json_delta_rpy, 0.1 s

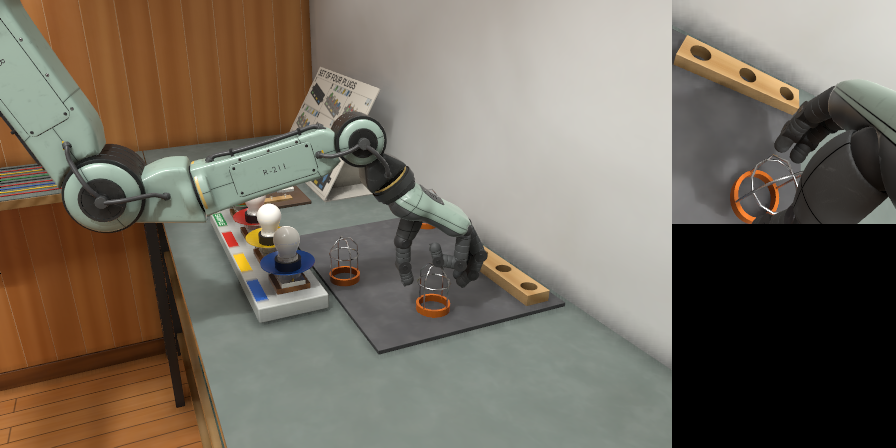R 704 14 72, -1 0 -100, 99 -13 -1, 66, tips 19 14 149, 31 98 150, 8 99 150, -13 48 79. Base. Camera 419 -762 512, 15 91 -39, 98 -17 -3

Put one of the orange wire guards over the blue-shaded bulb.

{"arm": {"position": {"x": -0.7, "y": 0.2, "z": -2.6}, "grip": 0.44, "thumb": {"thumb_x": 0.0, "thumb_y": 3.2, "thumb_z": 0.0}, "index": {"index_x": 0.0, "index_y": -4.2, "index_z": 0.0}, "middle": {"middle_x": 0.0, "middle_y": -4.3, "middle_z": 0.0}}}
